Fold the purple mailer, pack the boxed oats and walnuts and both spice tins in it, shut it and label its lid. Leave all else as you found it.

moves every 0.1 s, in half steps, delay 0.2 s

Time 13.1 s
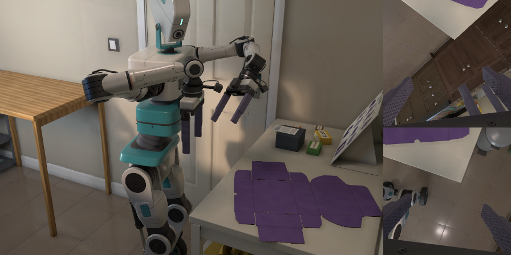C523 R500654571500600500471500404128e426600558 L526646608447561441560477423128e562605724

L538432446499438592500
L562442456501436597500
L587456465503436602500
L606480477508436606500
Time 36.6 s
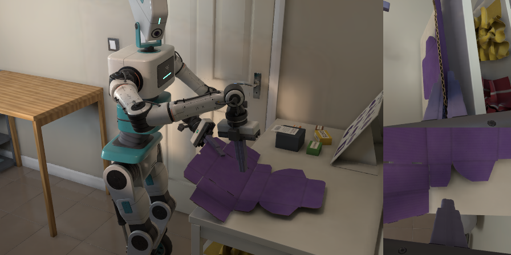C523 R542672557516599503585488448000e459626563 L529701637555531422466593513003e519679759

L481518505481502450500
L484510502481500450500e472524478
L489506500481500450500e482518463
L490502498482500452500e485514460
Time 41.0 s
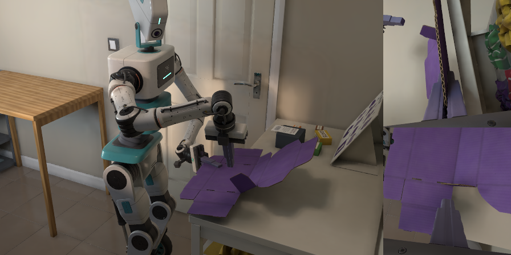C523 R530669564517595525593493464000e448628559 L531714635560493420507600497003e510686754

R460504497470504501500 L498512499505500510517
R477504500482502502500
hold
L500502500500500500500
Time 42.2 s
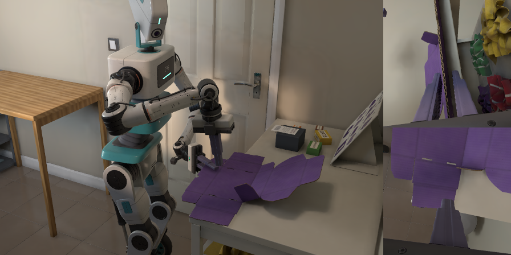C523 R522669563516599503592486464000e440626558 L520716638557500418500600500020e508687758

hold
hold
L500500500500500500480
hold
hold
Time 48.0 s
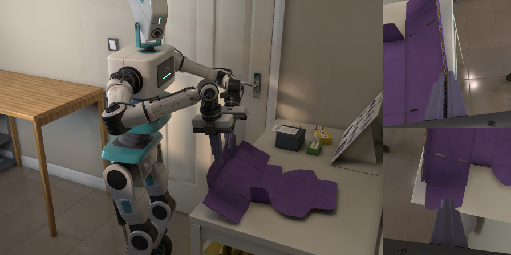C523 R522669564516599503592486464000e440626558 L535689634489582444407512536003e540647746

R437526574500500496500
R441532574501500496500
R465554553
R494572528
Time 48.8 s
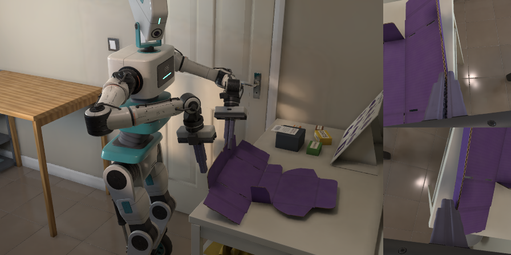C523 R514689580519598504592484464000e428628558 L536689634490583445407512535003e540647745

R568492507
R563494526
R553494546
R537498559
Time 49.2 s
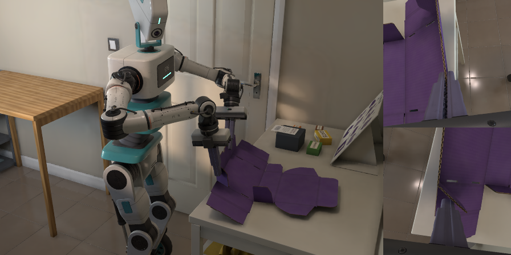C523 R528688583519598504592483464000e442631559 L536689634491583444407513534003e540647746

R514502568
R496502565
R493502540
R496502509 L501500498500502500500
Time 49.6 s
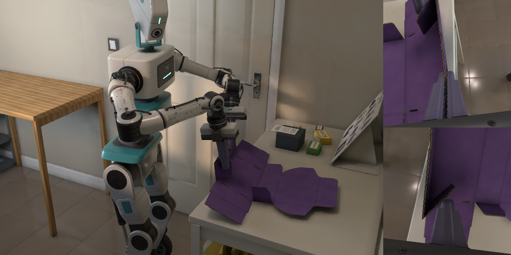C523 R530688596520598503592483464000e450634561 L535689634490583445407512535003e540647745

R501498464
R498492428
R475488422 L502500501500498500500
R447490432
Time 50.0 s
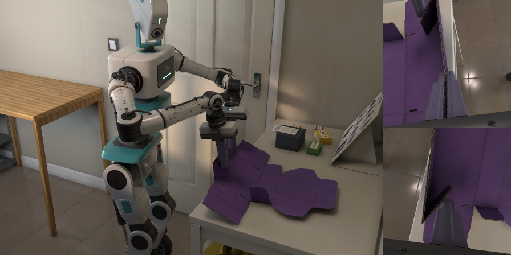C523 R530687590520598504592483464000e448633560 L535689634489583445408512536003e540647745

R431512450502498494500
R429538466504496489500
R437562480507496481500
R450576491509496476500
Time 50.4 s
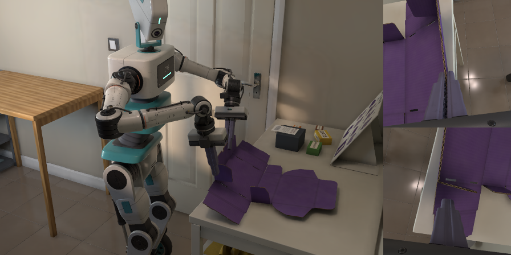C523 R517690578524597506591479465000e427628558 L535689634489582444407512536003e540647746

R477582500507498481500
R504576501504498489500
R524548492507496492500
R533514481512496496500
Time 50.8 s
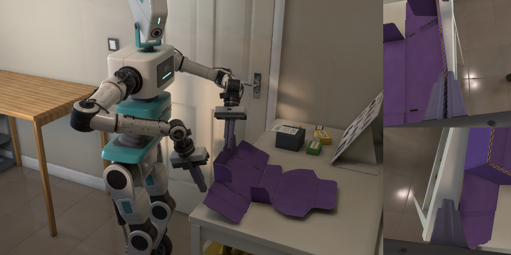C523 R512709577537592512589469466000e415625559 L535689634489582444407512536003e540647746

R536478473516496498500
R541452477519494496500
R547444488517496500500
R557446503512498507500
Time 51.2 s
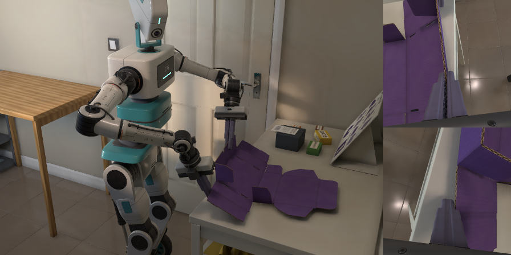C523 R518705573538589524589471466000e419628558 L536689634491582443407513533003e540647746

R561456515505500515500e581516497
R564466523499502519500e600516502
R564476529495504524500e610516510
R559488536489504528500
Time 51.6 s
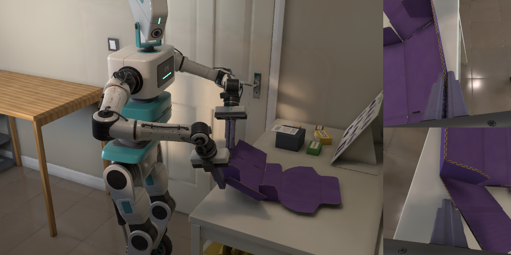C523 R532695576527592529592484465000e436632558 L537689634493583444406514531005e540647746

R546496548480504524500
R531504557475504520500
R518510543484502513500
R510510523500500504500
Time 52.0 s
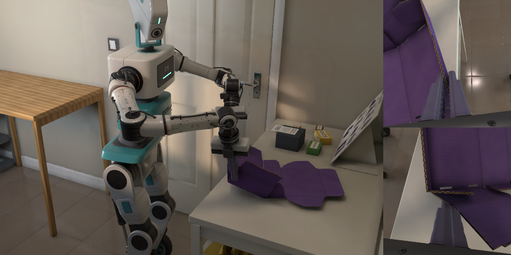C523 R540693584513598513593493464000e456633562 L538690636494584445406514531008e540647746

R495512490517498496500
R485508456526498489500
R480490424517506494500
R480482408503512503500
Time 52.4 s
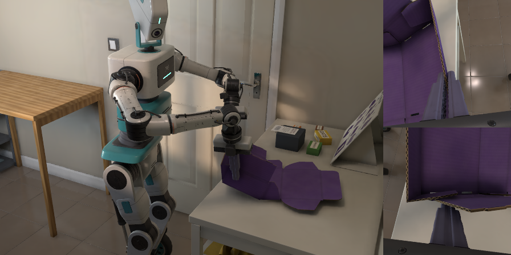C523 R539694580516596522593493465000e453634561 L536690634491583445407513533003e540647746

R482480403495516509500
R484480404495518509510 L497502501
R491480419502524507509e513482501 L485510505502502501500
R502482441509532505521 L475520510501502503500
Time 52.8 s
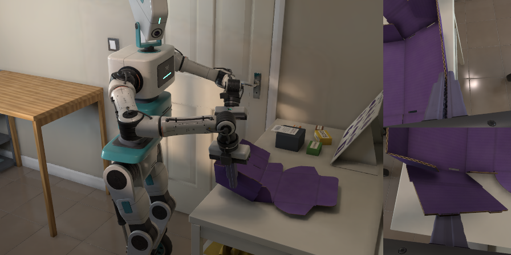C523 R535690560515597520589496454000e451632561 L535689634490582444407512535003e540647746

R515484467519540501500 L462534515503502503500
R525488490527546497529 L452542518503502503500
R531494503530550499500 L446542518503500503500
R535496509530550499540 L448538518503500503500
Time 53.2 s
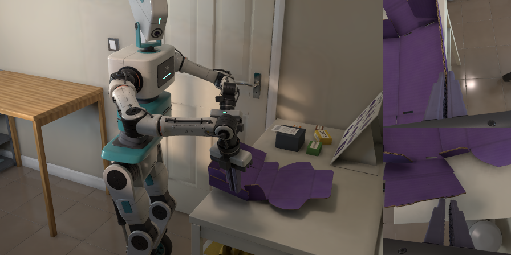C523 R537687552520594529572506431020e455630561 L528696637488582445407510536003e538652748

R538502519532548502522 L448532518503502503500e493514512
R539508526535548503525 L450526519e494512510
R542510531537548504500 L452524518503502503500e493514508
R539512528533544504500 L453524516e493516506
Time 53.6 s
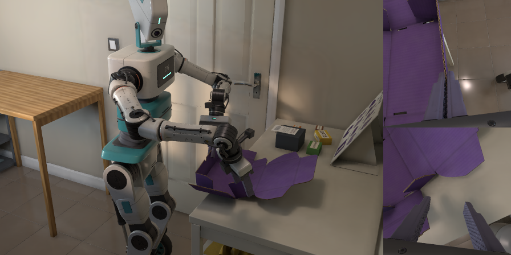C523 R546687556534583543538530412085e457633563 L515703641487582445407509536003e536656752

R524508516520526504500 L470516510
R509502505506508500500
hold
R498500499
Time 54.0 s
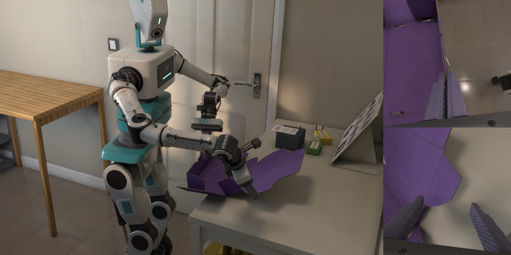C523 R551689559540578547523542412085e458636563 L510706643486582445407508536003e535659753

hold
hold
R521526519498496499500
R539548537499492497500
R540548546499494497500
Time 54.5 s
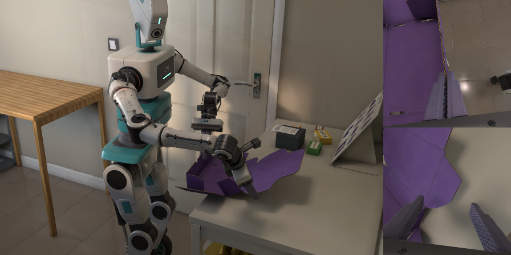C523 R551689560540579547523541412085e459637564 L510706643485582445407508536003e535659753

R528532545498498499497
R516512541495492496497
R507498531492482493492
R495490519490470487500e499490497
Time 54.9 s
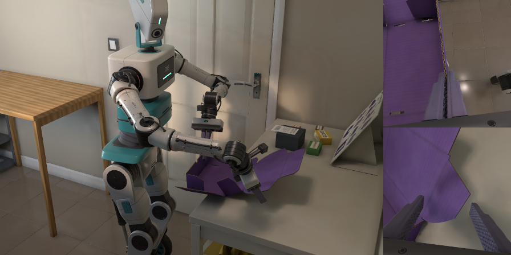C523 R559698571539579548529539413085e463641567 L510706643485582445407508536003e535659753

R486482509485460483484
R480472507484454481500 L503500499
R479462509486452482487 L506500496
R476450512487452484500 L514500491
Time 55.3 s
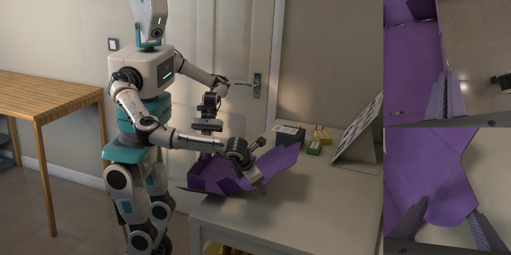C523 R556694573534580550556525421069e463639566 L510706643486582445406507534003e535659753

R476442518489450485475 L524500483
R480442535491450486500 L530500477502508501500
R487448551495452492481 L535498475
R494466536499464502500 L533498481
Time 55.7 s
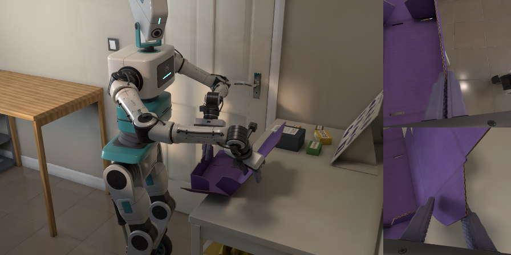C523 R551683578525581554583511445031e464635566 L515706640484583446407506537003e535658751

R502480518505476508492 L522500487
R500492504505488508484 L514500492
R501498503501496503500
L498500499500502500500
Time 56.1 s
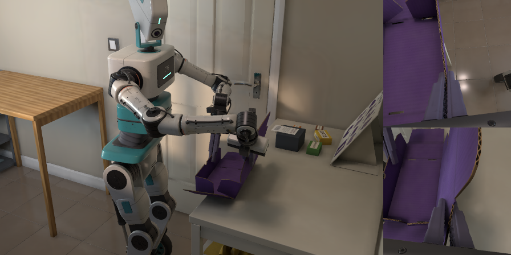C523 R551677583511580559592514463003e474631571 L521706637485583446407507537003e536656748

R501500498
hold
hold
hold
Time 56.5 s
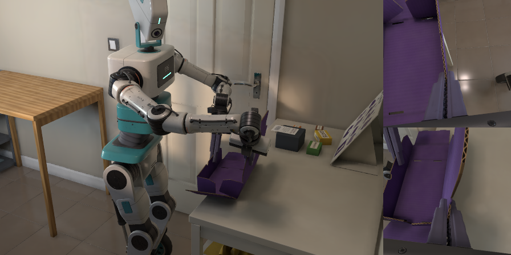C523 R550677583510580559592515464003e474631571 L521706637485583446407507537003e536656748

hold
hold
R503500499
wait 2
R503504499 L497502501500502500510
R503506499 L497502501500502500515
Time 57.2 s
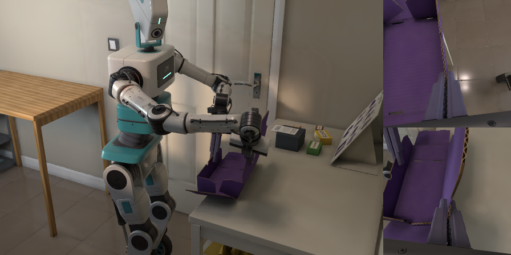C523 R551677583510580559592515464003e474631571 L521706637485583446407507537003e536656748

R503510499
R502510501 L500496504
R502508501 L508466523
L519434544499500502496
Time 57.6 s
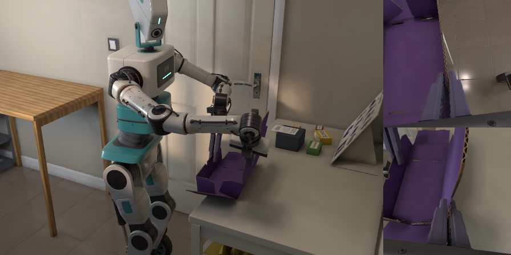C523 R551679583511580559592514463003e474632571 L520705638485583446408507538018e536656748

L542434557499492508500
L569452561499484514491
L592470561499476519500
L604480559498472521483
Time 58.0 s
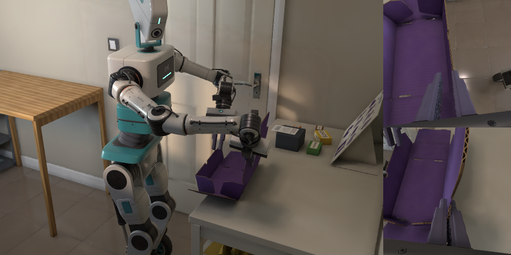C523 R551679583511580559592514463003e474632571 L529693649484582444405503532017e538651760

L608486559498470523500
L610490553498470523500
L614502531502472518500e506484502
L616514504504476512500
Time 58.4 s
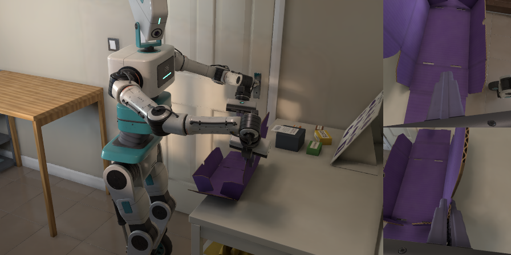C523 R551679583511580559592514463003e474632571 L556689662483577439401484507000e536649771

L614526478508480507500
L603538461509482504500
L567548449508486501500
L531554443504492500500
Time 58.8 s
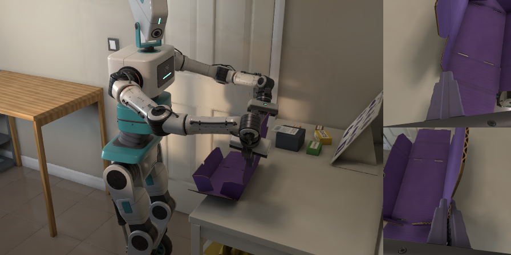C523 R551679583511580559592514463003e474632571 L577695658486579440403478494000e540647757

L502554445
L483550450501498496500
L467534468500498494500
L457512490501498492500
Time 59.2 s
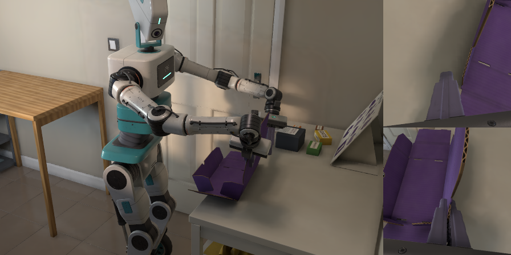C523 R551679583511580559592514463003e474632571 L580706647488580442403478490000e539650744

L450496506502492490500e499506558
L444488511501486492500e499500564
L445486504501476496500
L451488498501466503500
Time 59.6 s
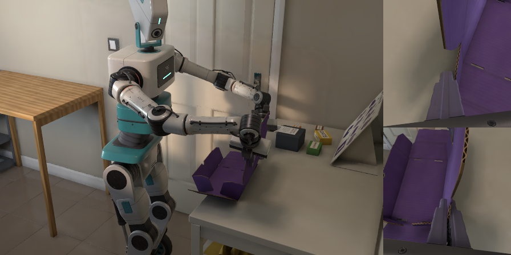C523 R551679583510580559592515464003e474632571 L568706647499581442403485481000e538651754

L459488490503456508500
L465492486506450513500
L467492479507444516500
L468494471510438519500
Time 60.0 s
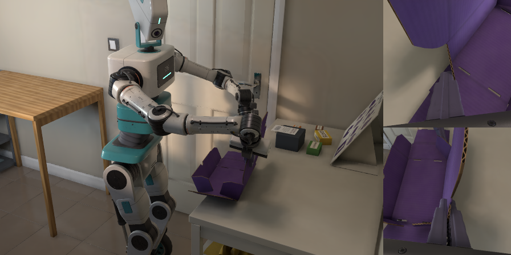C523 R551679583511580559592515464003e475632571 L560704646512583446413482454000e538652756

L473494466509436521500
L480498462509434521500
L487500461508434518500e489494412
L494502461505440515500
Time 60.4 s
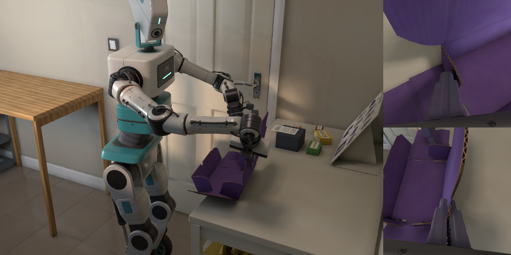C523 R551679583511580559592515464003e474632571 L554703638523590463453477415000e537653740

L497502475502464507500
L495496496499486504500
L475476527490492505500
L452458552481488505500
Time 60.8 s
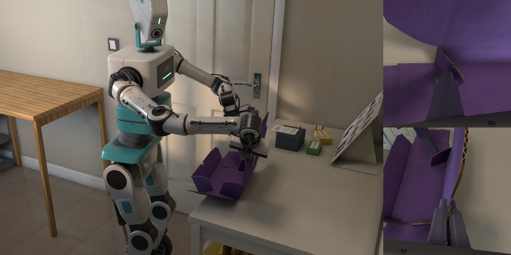C523 R551679582511580559592515464003e474632571 L553703634526592470476476406000e535652728

L448460574481488505500
L458472587485490505500
L466482594489492506500e498512604
L470486600489492506500e492506610
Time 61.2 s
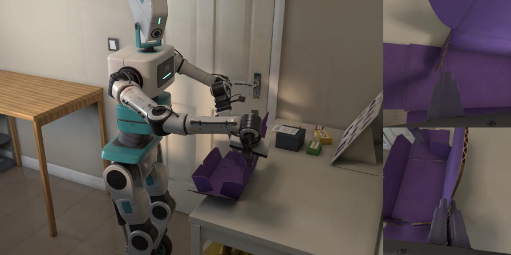C523 R551679583511580559592514464003e474632571 L543695648526588460485463408000e536657747

L472488601490494505500
L473490592492494505500
L482496557
L494500521499500502500
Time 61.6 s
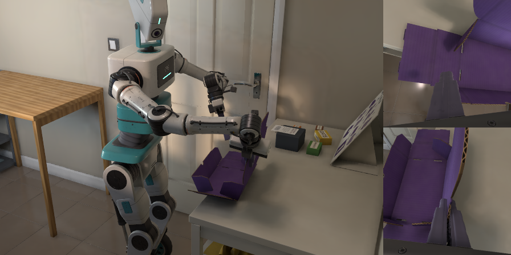C523 R551679583511580559592515464003e474632571 L537692669526585454491455411000e532658770

hold
hold
L485542505
L469582509
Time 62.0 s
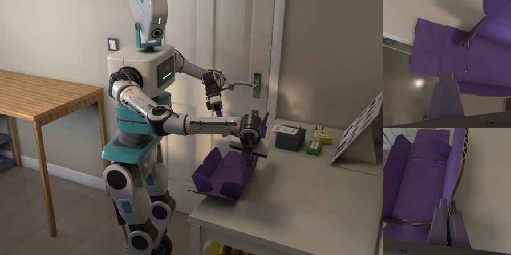C523 R551679583511580559592515464003e474632571 L536692672525585454492454411000e531658773

L461590502
L462578487500502500500
L466552461e489532461
L477526442500500500500e503524437
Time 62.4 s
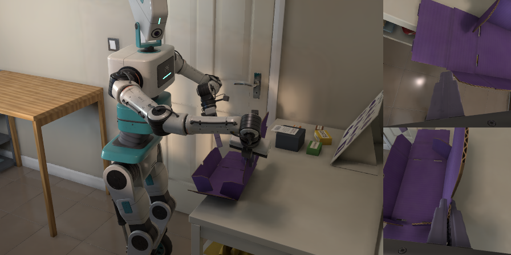C523 R551679583511580559592515464003e474632571 L528711671524585454491455411000e525667775

L509508448502494501500
L542502465504490501500
L552492465503488503500
L549490457503486503500
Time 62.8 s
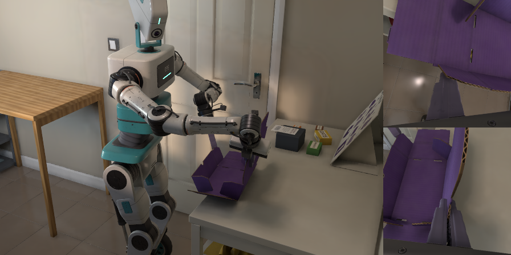C523 R551678582511580559592514463003e474632571 L530712661526586456495456411000e526670763

L536484445504484501500
L519484441504482501500
L499490437504484501500e502492413
L486496441504486500500
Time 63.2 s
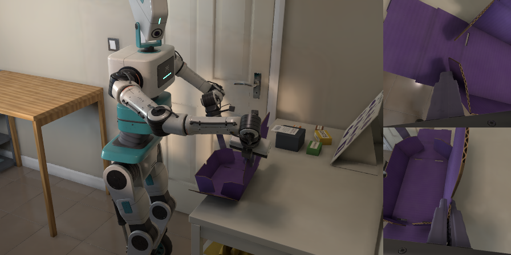C523 R551679582512580559592514463003e474632571 L537710650529588462506459409000e528669748

L488498463503490499500
L496500494498498499500
L510502536496506500500
L517504567495508502500
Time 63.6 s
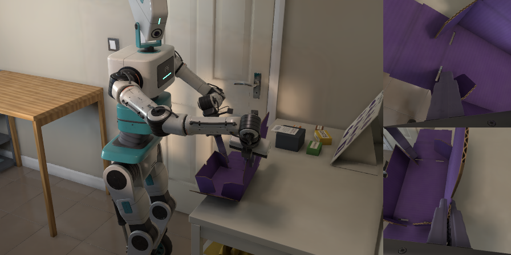C523 R551679583511580559592514463003e474632571 L536709643531589465512460409000e528668737

L510504568495496509500
L498504561494478515500e493508557
L492502570496468511500
L491504584497464503500
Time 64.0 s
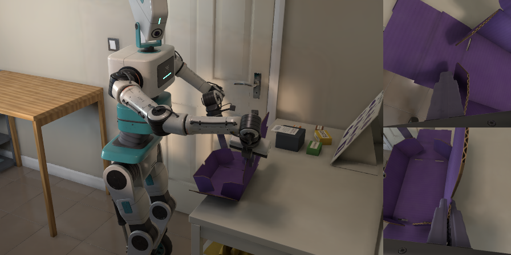C523 R551679583511580559592514463003e474632571 L537710658528589464523457412000e527670753

L488528586497460497500
L488554575498460493500
L493572551498468493500e460530536
L504576527498478493500e470522523
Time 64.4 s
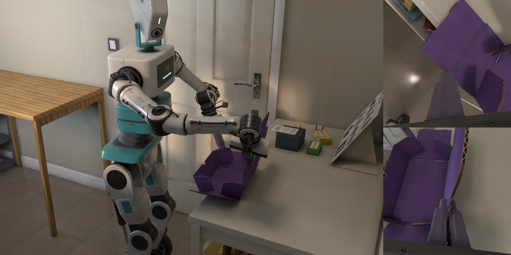C523 R551679583511580559592514463003e474632571 L535716674538588470543455422000e520676766

L521560506500488496500
L530532494497496501500
L525486497487498506500
L516446504475496510511
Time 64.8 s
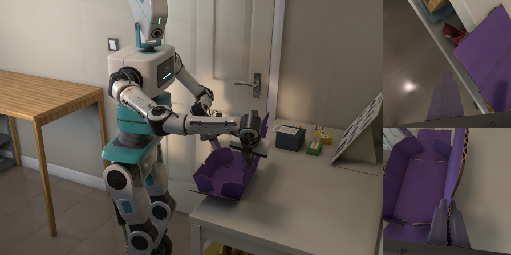C523 R551679583511580559592514463003e474632571 L538728676543586473550452428000e516679769

L504428500465498512500
L497424492463502513536e496470565
L489426483463502512500e495472552
L485430473466500510540e494486532
